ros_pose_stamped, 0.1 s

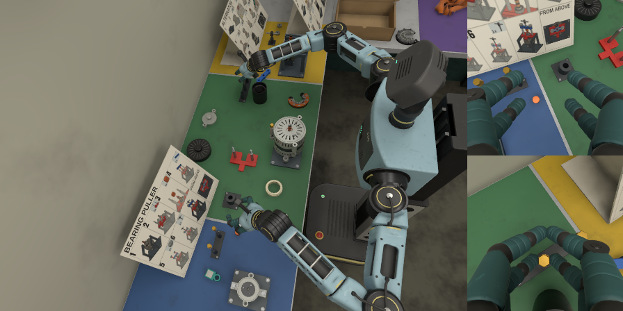R 646 -420 115, 52 -34 -79, -55 -84 0, 0, tips 19 -5 132, 19 9 132, -19 12 131, -19 -15 131. L 494 298 236, 61 -28 -74, -42 -91 0, 47, tips 19 32 131, 19 -32 131, -19 -32 131, -19 32 131. Base. Camera 333 563 1198, 21 -43 -88, -97 -22 -12
right_pose: {position: {x: 0.6460, y: -0.4197, z: 0.1154}, orientation: {x: 0.906, y: -0.271, z: 0.313, w: 0.092}}
right_gripper: {position: 0.0000}
right_thumb: {thumb_x: 0.0189, thumb_y: -0.0048, thumb_z: 0.1315}
right_index: {index_x: 0.0186, index_y: 0.0085, index_z: 0.1317}
right_middle: {middle_x: -0.0186, middle_y: 0.0123, middle_z: 0.1314}
right_ring: {ring_x: -0.0186, ring_y: -0.0152, ring_z: 0.1309}
left_pose: {position: {x: 0.4940, y: 0.2979, z: 0.2359}, orientation: {x: 0.911, y: -0.202, z: 0.351, w: 0.078}}
left_gripper: {position: 0.0472}
left_thumb: {thumb_x: 0.0187, thumb_y: 0.0319, thumb_z: 0.1313}
left_index: {index_x: 0.0186, index_y: -0.0316, index_z: 0.1311}
left_middle: {middle_x: -0.0186, middle_y: -0.0320, middle_z: 0.1311}
left_ring: {ring_x: -0.0186, ring_y: 0.0322, ring_z: 0.1310}
base: {forward: 0.0000, left: 0.0000, turn_left: 0.000}

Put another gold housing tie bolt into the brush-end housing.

right_pose: {position: {x: 0.6461, y: -0.4198, z: 0.1154}, orientation: {x: 0.906, y: -0.271, z: 0.313, w: 0.092}}
right_thumb: {thumb_x: 0.0189, thumb_y: -0.0012, thumb_z: 0.1297}
right_index: {index_x: 0.0186, index_y: 0.0025, index_z: 0.1286}
right_middle: {middle_x: -0.0186, middle_y: 0.0053, middle_z: 0.1294}
right_ring: {ring_x: -0.0186, ring_y: -0.0092, ring_z: 0.1289}
left_pose: {position: {x: 0.4941, y: 0.2980, z: 0.2358}, orientation: {x: 0.911, y: -0.202, z: 0.351, w: 0.078}}
left_thumb: {thumb_x: 0.0187, thumb_y: 0.0316, thumb_z: 0.1316}
left_index: {index_x: 0.0186, index_y: -0.0318, index_z: 0.1312}
left_middle: {middle_x: -0.0186, middle_y: -0.0323, middle_z: 0.1314}
left_ring: {ring_x: -0.0186, ring_y: 0.0325, ring_z: 0.1313}
base: {forward: 0.0001, left: 0.0001, turn_left: 0.000}
